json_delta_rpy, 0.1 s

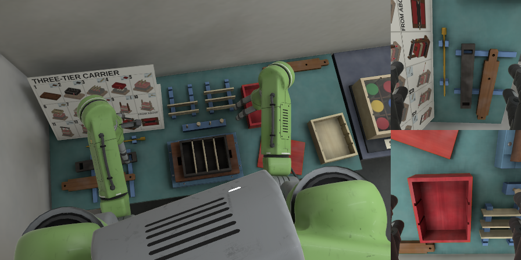R 436 -261 119, 0 0 -100, -1 100 0, 126, tips 19 -80 144, 18 79 143, -18 79 144, -18 -80 144. L 391 210 173, 0 0 -100, -100 0 0, 126, tips 18 74 147, 18 -74 147, -18 -74 147, -18 74 147. Base. Camera 94 4 1235, 26 -3 -96, -15 -99 -1

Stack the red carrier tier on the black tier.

{"right": {"position": {"x": 3.8, "y": -7.6, "z": -9.6}}}
